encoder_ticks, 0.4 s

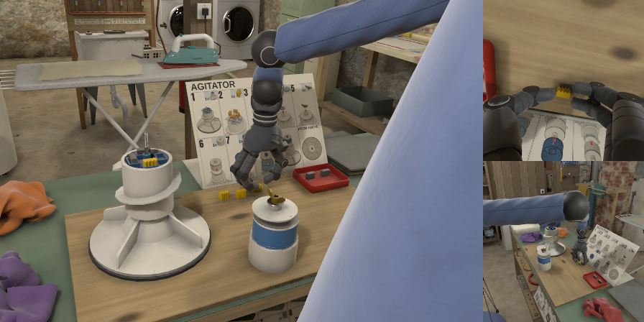R joints 107 53 -125 100 -67 6 51, 750 -440 39, 1 0 -100, 11 99 0, 26, tips 0 -25 159, 15 23 160, -15 24 160. Torso joints 670. Camera 64 217 576, 68 -58 -44, -63 -77 5
3268,2653,620,3189,1286,2113,2632,26,0,-25,159,15,23,160,-15,24,160,670

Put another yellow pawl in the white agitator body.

3259,2653,621,3186,1293,2107,2633,16,0,-20,159,15,18,160,-15,19,160,670
